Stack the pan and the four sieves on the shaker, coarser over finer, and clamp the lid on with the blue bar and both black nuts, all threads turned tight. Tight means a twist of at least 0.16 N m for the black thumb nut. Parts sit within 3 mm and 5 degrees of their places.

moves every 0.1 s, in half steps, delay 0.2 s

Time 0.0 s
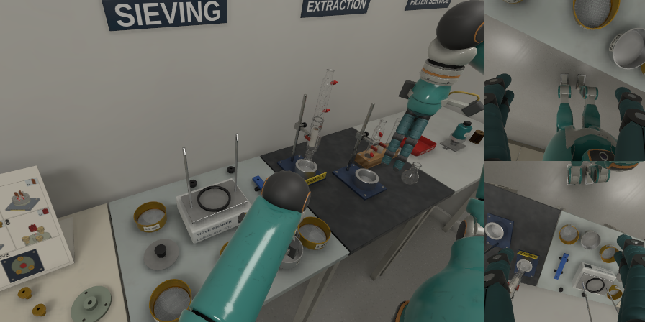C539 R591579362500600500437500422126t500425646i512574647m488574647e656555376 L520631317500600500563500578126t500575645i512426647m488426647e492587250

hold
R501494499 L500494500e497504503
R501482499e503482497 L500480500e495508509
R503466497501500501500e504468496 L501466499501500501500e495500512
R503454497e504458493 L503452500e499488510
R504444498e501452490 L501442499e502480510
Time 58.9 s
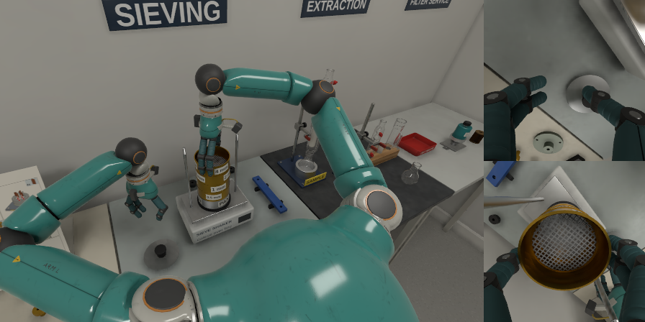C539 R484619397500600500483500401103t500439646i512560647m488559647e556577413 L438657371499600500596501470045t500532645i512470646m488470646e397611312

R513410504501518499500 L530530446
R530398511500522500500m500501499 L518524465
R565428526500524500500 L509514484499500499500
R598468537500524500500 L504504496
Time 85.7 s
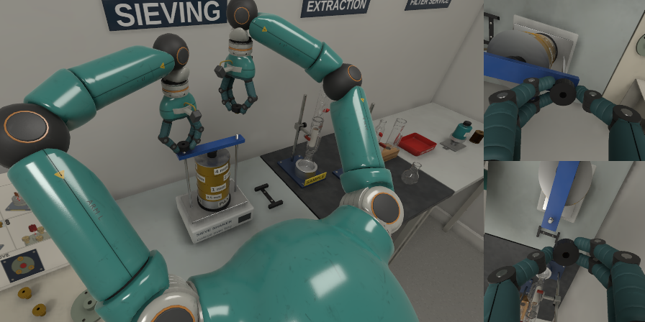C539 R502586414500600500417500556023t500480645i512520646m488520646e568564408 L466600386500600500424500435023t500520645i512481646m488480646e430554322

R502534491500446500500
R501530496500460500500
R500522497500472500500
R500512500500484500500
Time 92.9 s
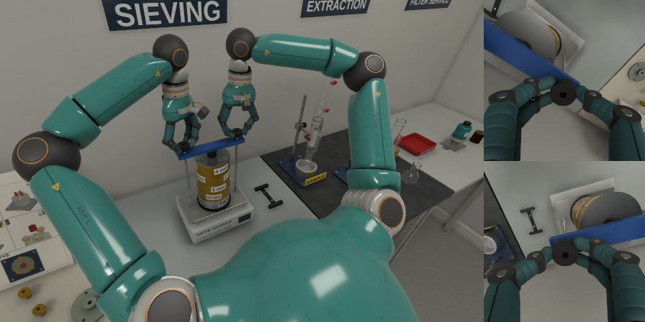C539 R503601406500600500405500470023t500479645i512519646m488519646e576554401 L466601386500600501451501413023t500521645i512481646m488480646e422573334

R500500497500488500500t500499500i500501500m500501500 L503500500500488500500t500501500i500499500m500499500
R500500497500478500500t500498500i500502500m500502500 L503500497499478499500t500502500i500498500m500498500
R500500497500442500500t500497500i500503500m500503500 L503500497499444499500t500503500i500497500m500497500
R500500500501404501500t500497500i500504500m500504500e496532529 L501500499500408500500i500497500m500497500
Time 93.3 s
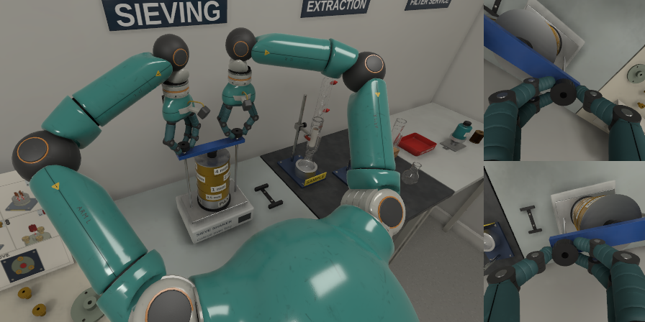C539 R503601406500600500406500465024t500478645i512520646m488519646e576554401 L466600386500600501454501411024t500522645i512480646m488480646e422572334

R500500503501384501500i500503500 L500500500500392500500
R500500503500382500500 L501500501500390500500e506476484
R499500501500382500500i500501500m500502500 L500500500500388500500
R499500499501382501500t500499500i500502500 L500500500500388500500t500501500i500498500e508476485
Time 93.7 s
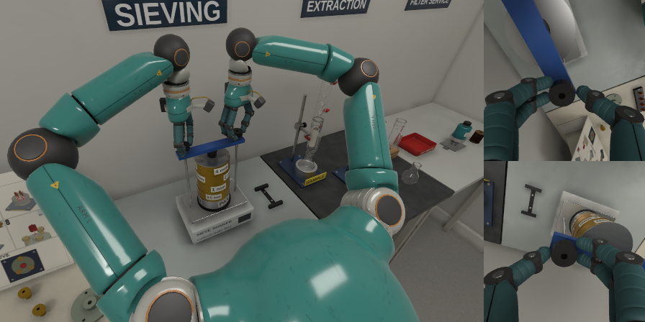C539 R502601406500600500445500417032t500474645i512523646m488523646e575560406 L466601386500600500511500401031t500524645i512477646m488475646e422570332

R499500499501384501500e495516512 L501500501500392500500
R500500500501386501500m500501500 L501500501500394500500t500501500m500499500
R499500501501384501500 L500500500500392500500t500501500
R497502500501382501500e491518510 L499500501500390500500t500501500e511476485
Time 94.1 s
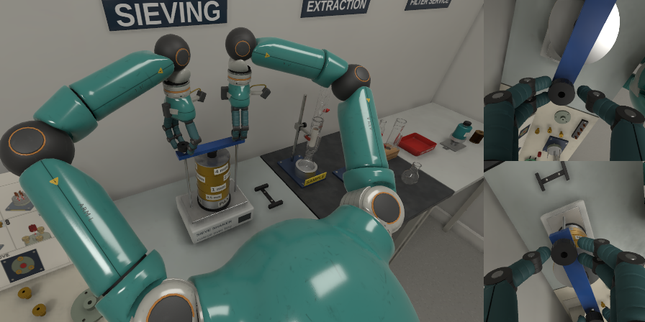C539 R502601406500600500529500404034t500474645i512525646m488525647e574564409 L467601386500600500581500441032t500525645i512476646m488476646e424564329

R499502499501382501500 L499500501501390499500t500501500
R500500497503382500500 L499498501501390501500
R500500497503382500500 L499500501500390500500i500499501
R501500499501384501500 L500500503500390500500e504494496
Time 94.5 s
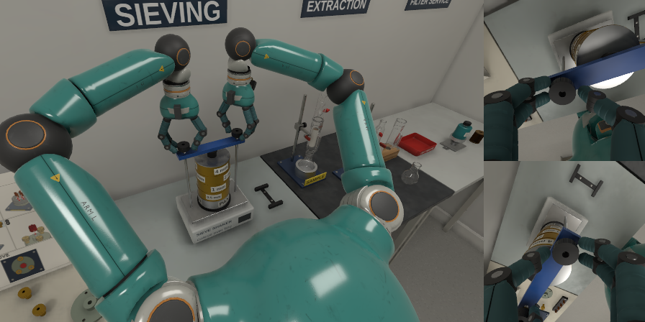C539 R502601406500600500592500462035t500473645i512525646m488525647e572569412 L467601386500600500598500520034t500526645i512475646m488475646e426560326

R501500499500384500500e497512506 L500500500500392500500e499504501
R501500499500386500500e503496497 L500500500500394500500
R501500499501386501500e504496498 L499500501500394500500e500500500
R501500499501386501500e500504503 L500498500500394500500
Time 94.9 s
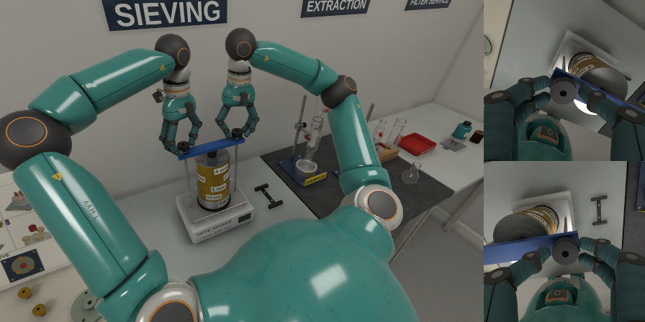C539 R502601405500600500588500547035t500473645i512525646m488526647e570573414 L467601386500600500552500585035t500526645i512474647m488475646e427558325

R501500501501388501500e501502501 L499500501500396500500e497504500
R501500501501388501500e501504501 L499500499500396500500
R501500501501386501500e503498500 L499502499500394500500e497504500
R500500500501386501500 L499500499501394501500e496504502
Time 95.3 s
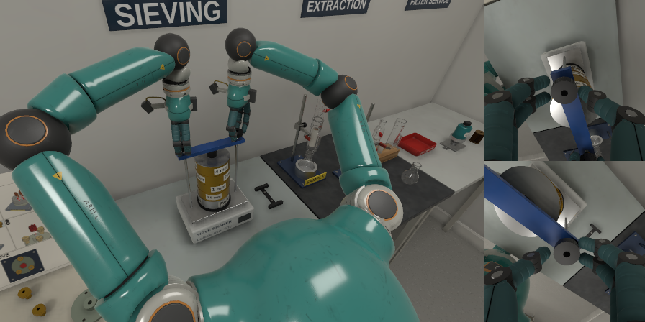C539 R502601405500600500522500598035t500473645i512525646m488526647e570573414 L466600386500600500476500597035t500526645i512474647m488475646e428558325

R500500500501388501500e497506503 L497500500500394500500e497502500
R501502501500388500500e499502501 L500500500501394499500
R501500501501386501500 L501500499501394499500e500498497
R501498501501384501500 L500498497500392500500
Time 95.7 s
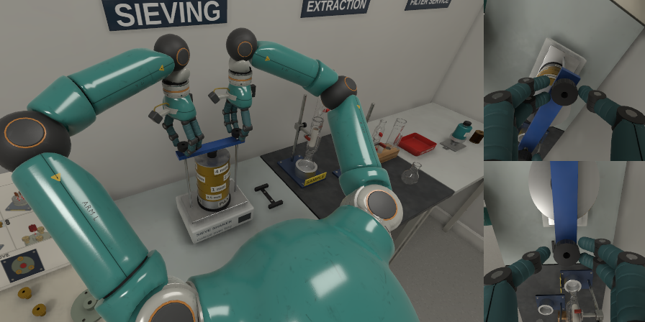C539 R502601405500600500441500581035t500473645i512525646m488526647e570574415 L466601386500600500414500550035t500526645i512474647m488475646e427558325

R501500501500404500500 L499502499499390499500e499502501
R501500501500450500500 L500500500500390500500
R500502500 L499502499500410500500
L501498499500454500500
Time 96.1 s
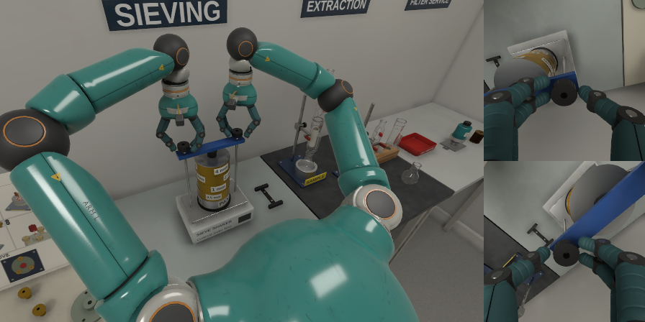C539 R503601406500600500401500513035t500473645i512525646m488526647e569577416 L466600386500600500404500472035t500526645i512474647m488475646e427557324

L500498500500486500500
hold
L500500500
R500498500t500505500i500494500m500495500 L500500500500502500500t500495500i500506500m500504500
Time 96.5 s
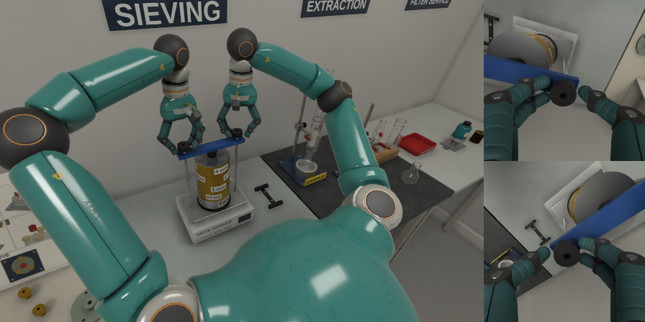C539 R503601405500600500400500507035t500473645i512525646m488526647e569577416 L466600386500600500424500435035t500526645i512474647m488475646e428556323

R499498501500504500500i500491500e503488494 L499498501500504500500
R497498503500506500500i500496500m500495500e505480491 L496498502500506500500m500504500
R499498501500506500500t500505500i500496500m500495500e507484493 L497500500500506500500t500495500i500506500m500504500
R500500500500506500500t500501500i500501500m500498500e504490496 L500500500500508500500i500501499m500504500
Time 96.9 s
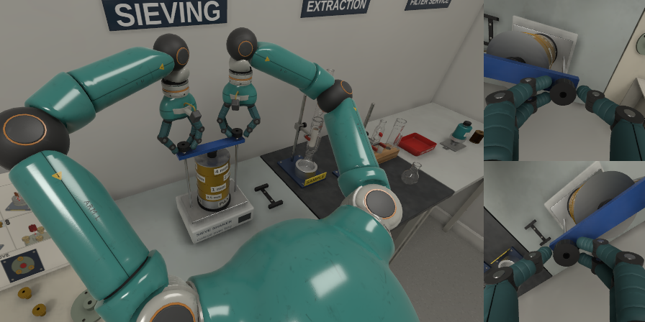C539 R502601406500600500400500508029t500477645i512522646m488523647e569576416 L466600386500600500423500436029t500523645i512478647m488477646e428556323

R500502500500510500500t500504499i500496499m500497499 L500500500500510500500t500499500i500502499m500499500
R499500499500534500500t500508497i500493498m500494498e509480490 L499500501500534500500t500495498i500506498m500503499
R499500499500576500500t500511496i500491497m500492497e516466482 L499502501500576500500t500489496i500510497m500507498
R499500499500606500500 L500500500500606500500
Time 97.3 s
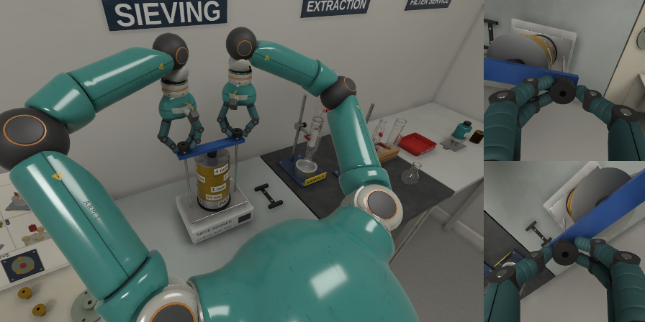C539 R502601406500600500401500514026t500478646i512520646m488520647e570574415 L466600386500600500419500441025t500521646i512478647m488479647e428556324

R499500499499616499500t500512496i500491498m500492498e508476485 L501500501500616500500i500510497m500508498
R499500499499618499500 L500500503500618500500t500489496
R497500497499618499500i500491498m500492498e506476484 L501500501500618500500t500490496m500507498
R496500499499616499500t500512496i500491497 L501500501500616500500
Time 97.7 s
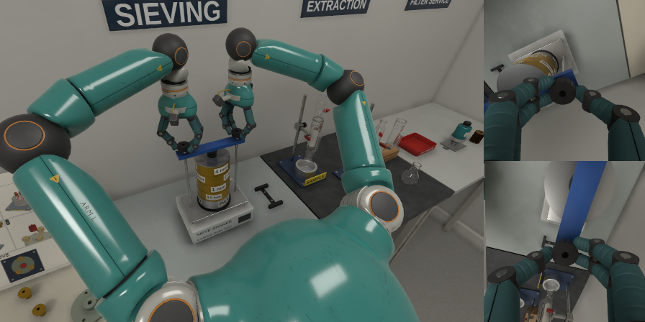C539 R502601406500600500434500575023t500479645i512519646m488519646e573568411 L465600386500600500400500507023t500520645i512480647m488480646e426561326

R497500500500614500500t500513496i500490497m500490497 L501500501499614501500e495518514
R496500499500614500500t500515494i500489496m500489496 L501500501500616500500
R497500500497616500500 L503500500500616500500
R497500500497618500500 L501500499500618500500
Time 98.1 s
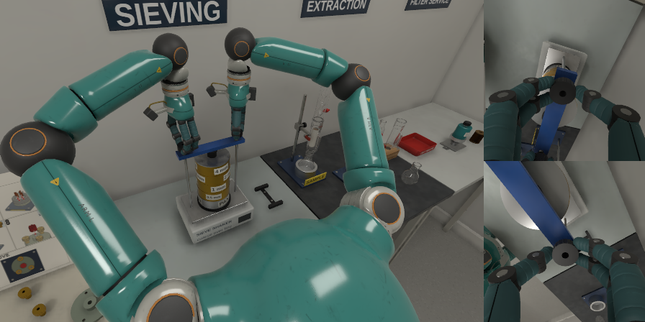C539 R502601406500600500515500599023t500479645i512519646m488519646e574563408 L466600387500600500441500581023t500520645i512480647m488480646e424566330

R497500500500618500500t500514495i500488496 L501500499501618501500e496518513
R497500500500616500500 L501500499501616501500
R497500500499614499500e502476480 L501500499500616500500e500504503
R496500502499614499500 L501500499500614500500
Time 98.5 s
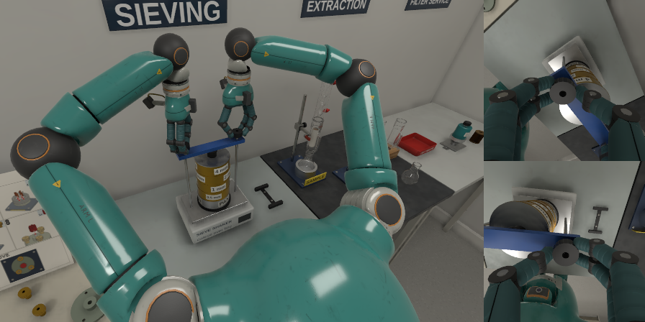C539 R502601406500600500586500551022t500480645i512519646m488520646e575559405 L466600387500600500525500597023t500520645i512480647m488480646e423571333

R497500500500612500500e501488490 L501500499500612500500e500496497
R497500500499612501500 L500500500500614500500
R499500501499612501500e501496496 L500500500500612500500e500500500
R497500500499612499500e499502501 L499500499500612500500t500488496i500510497m500508497e500498497
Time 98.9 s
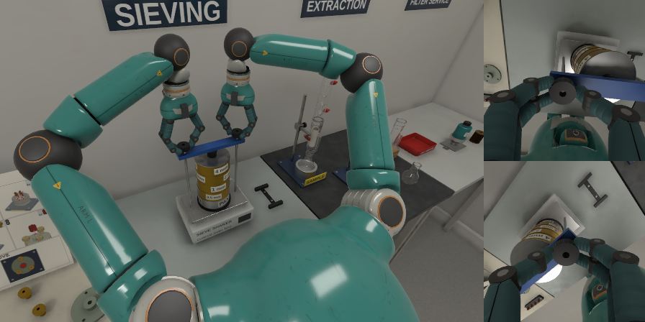C539 R502601406500600500595500468022t500480645i512519646m488520646e575555402 L466600386500600500590500544023t500520645i512480647m488480646e422572334

R497500500499614499500e499502501 L499500499500614500500t500487495i500511497m500509497e500500497
R499500499500612500500e501500499 L499500499500614500500t500490497i500509498m500507498e499500499
R499500499500612500500e503500500 L499500499500612500500t500489496
R499500499499612499500 L500500500500612500500t500490497e500500500
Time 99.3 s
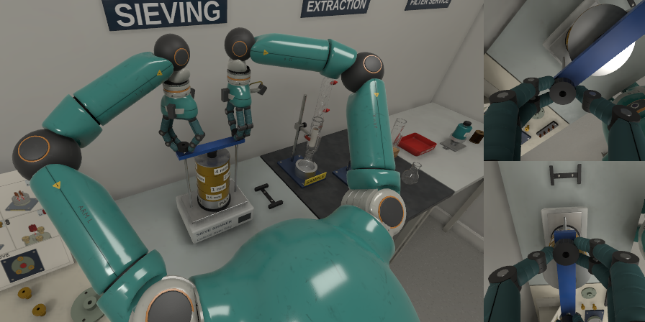C539 R502601406500600500539500408022t500480645i512519646m488520646e575555401 L466601386500600500592500462023t500520645i512480647m488480646e422572334

R499500499497612500500e500500500 L500500500500612500500i500509497
R499500499500614500500 L499500499500614500500t500488496i500510497m500508498e500498497
R499500499500614500500 L499500501500614500500t500486495i500512496m500510497e500500500
R497500497500614500500 L499500501500616500500t500485494i500512496
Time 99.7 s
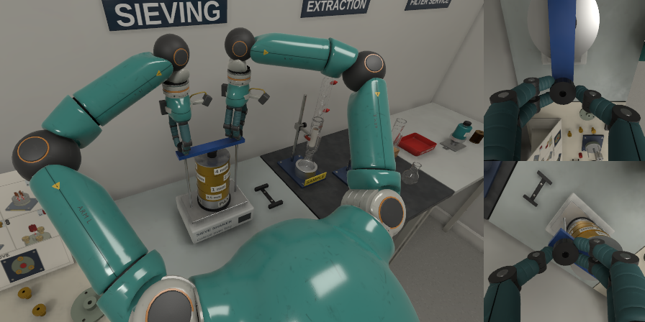C539 R502601406501600500467500406023t500480645i512519646m488519646e576554401 L466600386499600500542501409023t500520645i512480647m488480646e422573334

R499500499500582500500 L500500500500582500500
R499500499500534500500 L500500500500534500500
R499500499500508500500 L501500501500508500500
Lt500488496i500510497m500508497
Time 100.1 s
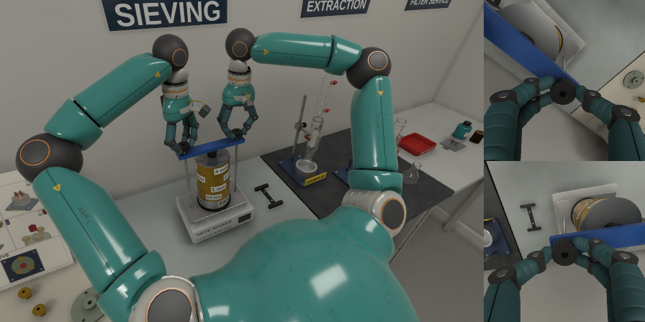C539 R503601406500600500406500465022t500479645i512518646m488519646e576551397 L465601386500600501458501409022t500520645i512480647m488481646e421575335

Rt500514495i500490497m500491497 Lt500490497i500508498m500506498
R497500500499496501500t500506498i500496499m500496499e499508510 L500500500500498500500t500495499i500504499m500503499e501492496
R497500500499494501500t500499500i500501500m500501500e501512514 L500500500500496500500t500500499i500499500m500499500e502486491
R499500499500490500500t500499500i500502500m500502500e499512513 L500500500500492500500t500501500i500498500m500498500e502486491
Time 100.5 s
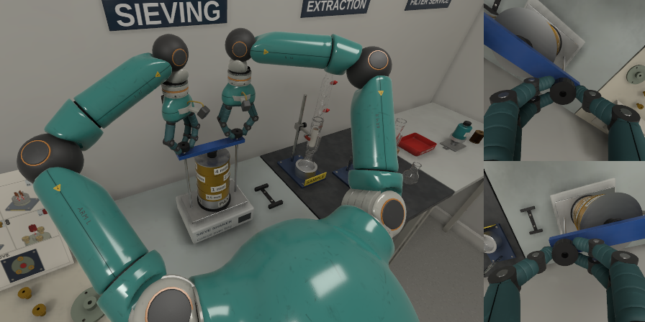C539 R503601406500600500405500469022t500479645i512518646m488519646e576550397 L465601386500600501454500411023t500520645i512480647m488481646e421575336

R499500499500484500500t500498500i500503500m500503500e498514514 L500500500500486500500t500502500i500497500m500497500e502486491
R499500501500454500500t500497500i500504500m500504500e497530530 L500500500500454500500t500504500i500496500m500496500
R500500503501412501500t500497500i500504500m500504500 L500500500499412499500i500496500
R500502503501390501500 L501500501500388500500e506478484
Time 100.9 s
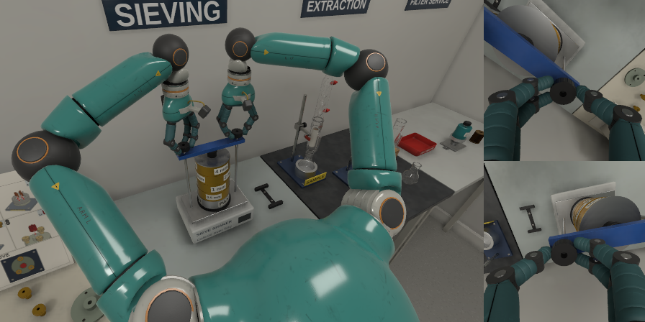C539 R502601406500600500407500462027t500476646i512520646m488520646e576553399 L466600386500600501460500408027t500522645i512478647m488478646e422572334

R499500501501384501500i500502500m500502500 L501500501500382500500t500502500
R500500500501384501500i500502500 L501500499500382500500m500499500e506476484
R500500500501384499500m500501500 L500500500501382499500
R497500500501384499500m500501500 L501500501501384499500
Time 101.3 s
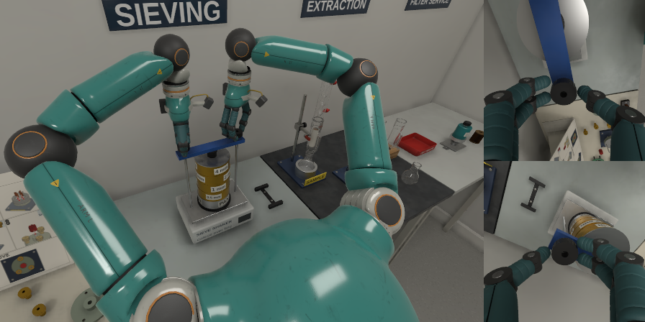C539 R502602406500600500448500414033t500473646i512524646m488524646e575560406 L466601386499600500523500403033t500526645i512475647m488475646e423567331

R497502500501386501500e493516510 L500500503500386500500
R500500500501386501500 L500500503500386500500
R501498499501384501500 L500500500500384500500
R499500499501384501500e492518512 L500500500500382500500e511476485
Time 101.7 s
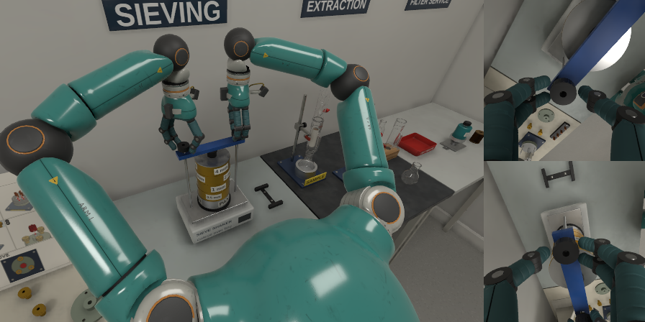C539 R501602406500600500542500409035t500473646i512525646m488525646e573564409 L466601386500600500594500466035t500526645i512474647m488475646e425563328

R499502499501384501500 L499500501500380500500
R500500497501382501500 L499498501500382500500
R501502499500382500500 L499500501500382500500e516476485
R500500500503384500500e491516508 L499500501500384500500
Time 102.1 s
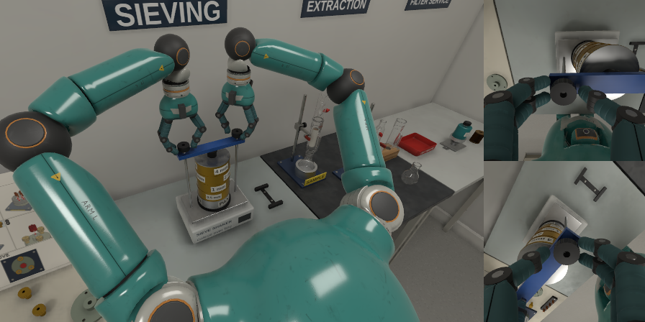C539 R501601406499600500597501474035t500473646i512525646m488525646e572568412 L466601386500600500586500551035t500526645i512474647m488475646e427559326

R501500499501386501500e500500500 L497500500500386500500e511484488
R501498499501388501500 L499500499501388501500e500498497
R501500499501388501500e499502501 L499500499501388501500
R500502500501390501500e501498499 L497500500500388500500e499500499
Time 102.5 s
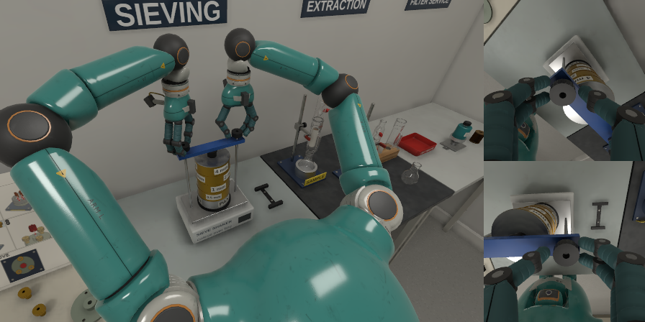C539 R502602406500600500582500558035t500473646i512525646m488525646e571572413 L466601387500600500516500599035t500526645i512474647m488475646e430554323

R503498500501390501500e501498499 L500498500501388499500e496504502
R503500500501388501500e499504501 L499500499501388499500e499500499
R501500501501388501500e500502500 L499500499500388500500e499500499
R501500501501388501500e499502501 L500500500500386500500
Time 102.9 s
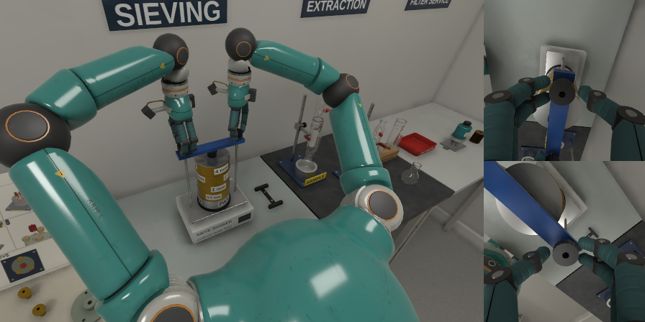C539 R502601406500600500511500599035t500473646i512525646m488525646e571572414 L465600387500600501436499577035t500526645i512474647m488475646e430554323

R501500501501388501500e501498499 L501502499500386500500e500500500
R501502501503388500500 L501500499501388499500
R501500501503386500500e492512506 L499500499501386499500
R500500500500394500500 L499498499500394500500
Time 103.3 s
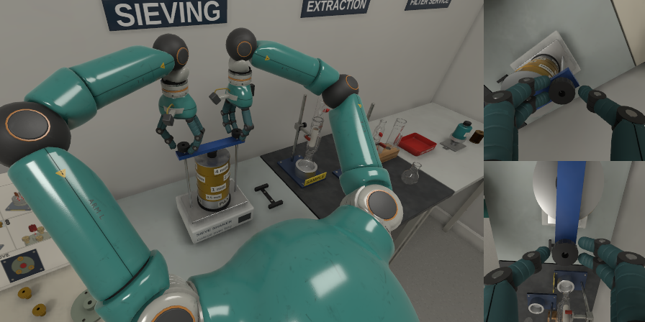C539 R502601406500600500441500581035t500473646i512525646m488525646e571572414 L465601386499600500401499514035t500526645i512474647m488475646e430554322

R500500500500436500500 L501500499500436500500
L500500500500478500500
R500500500500498500500
hold
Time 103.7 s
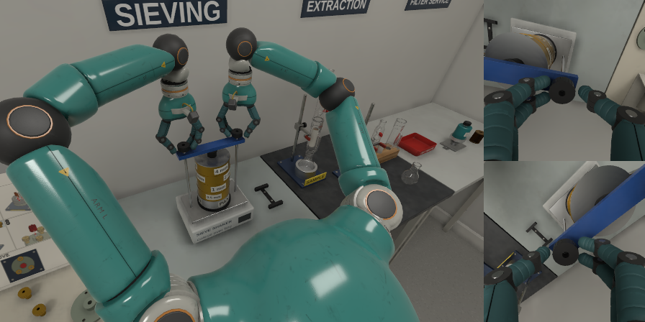C539 R502601406500600500401500514035t500473646i512525646m488525646e569575415 L466601386500600500422500438035t500526645i512474647m488475646e433551320

Rt500506499i500496500m500496500 Lt500495500i500506499m500505500
R500498500500502500500e503494497 L500500500500502500500
R499498499500504500500t500505500i500496500m500496500e505486494 L500500500500504500500t500495500i500506500e490510505
R499500499500506500500t500504500i500496500m500496500e507486493 L501500499500506500500t500495500i500501500m500505500e488512508
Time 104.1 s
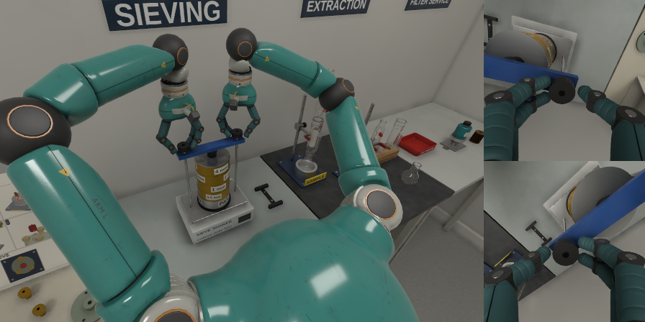C539 R502601406500600500401500513032t500475645i512524646m488524646e569575415 L465601386500600500422500437031t500525645i512476647m488476646e433551320

R499500499500508500500t500499500i500496500m500496500e505488494 L499500499500506500500t500498500m500500501e489512506
R500500500500510500500i500496500m500496500e504492496 L499500499500510500500t500495498i500505498m500504499e490512505
R500500500500524500500t500504499i500498500m500498500 L500500500500524500500t500490496i500510497m500508497e488518511
R500500500500562500500t500511497i500495498m500495498 L501500501500564500500m500509497
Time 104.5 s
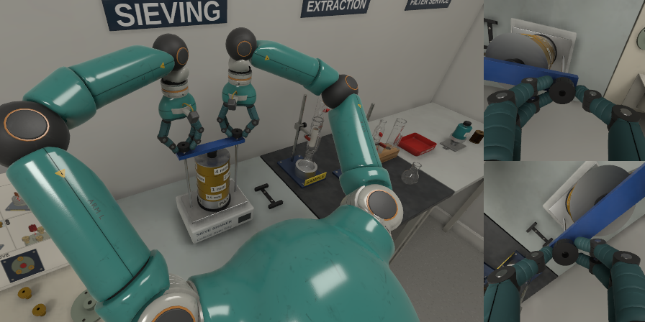C539 R502601406500600500402500518026t500477646i512520647m488520647e571573414 L465600386500600500420500441026t500521646i512477647m488479647e431553321

R499500499499598499500t500517495i500492497m500491497 L500500500500600500500i500510497m500509497
R499500499499614499500t500516494i500491496m500490496e509476487 L500500500500614500500t500491497
R499500499499616499500t500516494i500490497m500489496 L500500500499616501500
R499500499500618500500 L501500501499618501500t500489496i500510497m500509497
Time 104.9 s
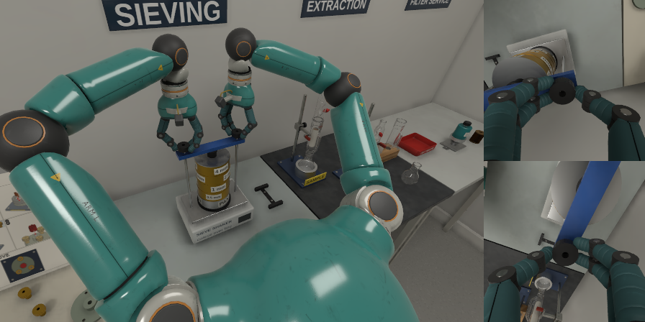C539 R502601406500600500425500566023t500479645i512519646m488520646e571571413 L465601386500600501400500491023t500520645i512479646m488480646e427557324

R497500500500616500500e508478485 L501500501500616500500t500487496i500511497m500511497
R497500500499614499500 L501500499500614500500t500486495i500512497e493516510
R497500500497614500500 L501500499500614500500
R497500500500614500500 L501500499499614501500m500511496e496514513
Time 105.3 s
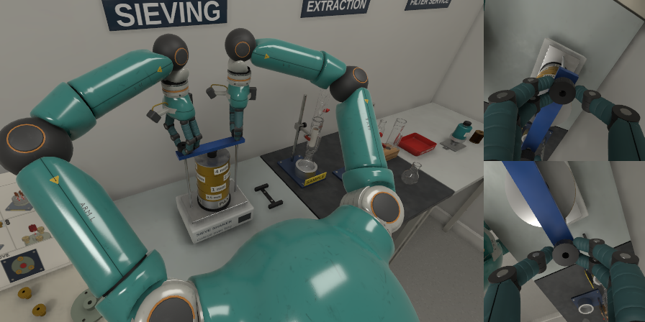C539 R502601406500600500503500600023t500480645i512519646m488520646e573566410 L466601387500600501429499571022t500520645i512480646m488480646e425563328

R497500500499616499500 L501500499499616501500
R497500500499618499500 L501500499500618500500
R497500500499618499500 L501500499500618500500
R497500500500616500500 L501500499500618500500e496518513
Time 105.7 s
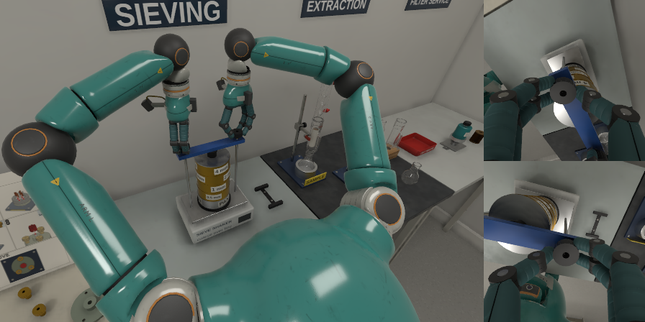C539 R502602406500600500578500562023t500480645i512519646m488520646e574561407 L466601387500600500508500600022t500520645i512480647m488481646e424566330

R499500499500616500500e506474478 L501500499500618500500
R499500499500616500500 L500500497500614500500e499506504
R499500499497614500500e501492493 L500500497500612500500e500504503
R499500499497612500500e500502503 L500500497500612500500e500506503
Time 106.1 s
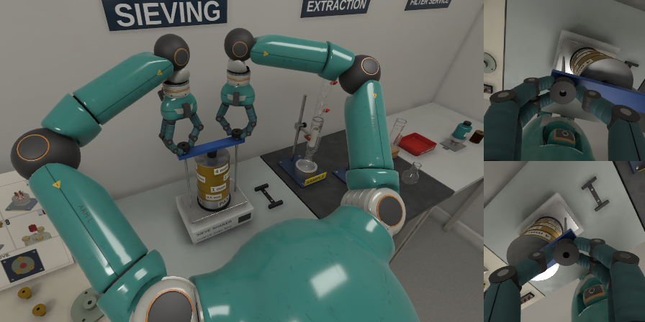C539 R502601406500600500598500479023t500480645i512520646m488520646e575557403 L466601386500600500582500557022t500520645i512480647m488481646e422571333

R499500499499612499500e500504503 L499500499500614500500e500498497
R499500499500610500500 L500500497500612500500e500498497
R499500499500610500500e501500501 L499500499500610500500e499504501
R499500499499612499500 L499500499500612500500e500500500
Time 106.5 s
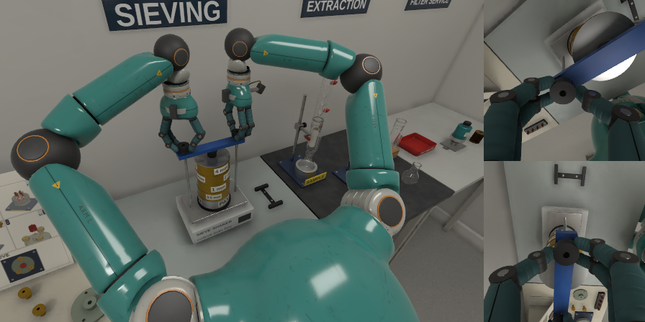C539 R502602407500600500549500413023t500480645i512520646m488520646e575556402 L466601386500600500597500476022t500520645i512480647m488481646e422571333

R499500499497612500500e500502500 L499500499500612500500e499502501
R498500496500612500500e501500501 L499500499500612500500e499500499
R497500497500612500500e501500501 L500500500500612500500
R497500497500612500500 L500500500500614500500
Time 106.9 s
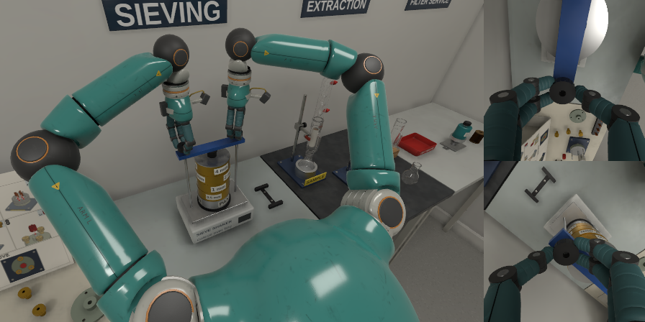C539 R503602407500600500468500405023t500480645i512519646m488520646e576555402 L466601386500600500547500412022t500520645i512480647m488481646e422572333

R497500497497614500500 L500500500500616500500e498520514
R497500497497590500500 L500500500500590500500
R497500497500544500500 L500500500500546500500
hold
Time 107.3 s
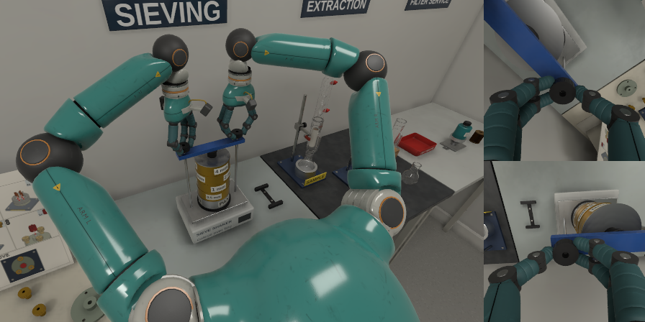C539 R503602406500600500408500460023t500480645i512519646m488520646e576553400 L465601386500600500467500406022t500520645i512480647m488481646e421574335

hold
R500500500500500500500
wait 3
R499500499500496500500t500513496i500491497m500490497 L501500499500498500500t500488495i500510496m500509497
R496500499500494500500t500505499i500496499m500496499e498508509 L501500499500494500500t500495498i500504499m500504499e501488493
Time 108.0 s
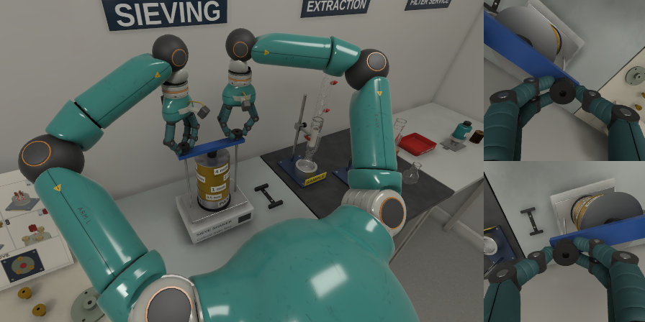C539 R503602406500600500404500471023t500480645i512519646m488520646e576552399 L465601386500600500456500410022t500520645i512480647m488481646e421575336

R496500499501490501500t500499500i500501500m500501500e496514513 L501500499500490500500t500501500i500499500m500499500e502484489
R497500500501480501500t500499499i500502500m500502500 L501500499500480500500t500502500i500498500m500498500e502484489
R499500501500444500500t500498499i500504500m500504500 L501500499500444500500t500503500i500497500m500497500
R499500501500406500500t500497499i500505500m500505500 L501500501500408500500t500504500i500496500m500497500
